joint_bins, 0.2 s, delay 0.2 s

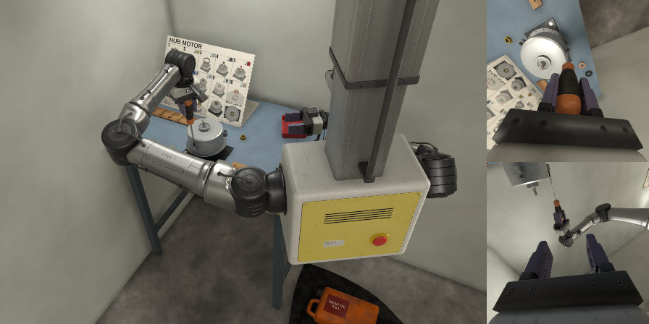R joints 46 27 -56 111 109 -33 -48, 452 60 1008, -2 100 0, -100 -2 0, 56. L joints 103 65 -90 99 98 -101 60, 503 402 1068, 0 -1 -100, -42 91 0, 29. Torso joints 274. Base. Camera -666 279 1922, 72 -3 -69, -9 -100 -4

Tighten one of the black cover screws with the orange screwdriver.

128 128 128 128 128 128 128 151 125 127 132 127 128 126 41 66 128 128 128 128
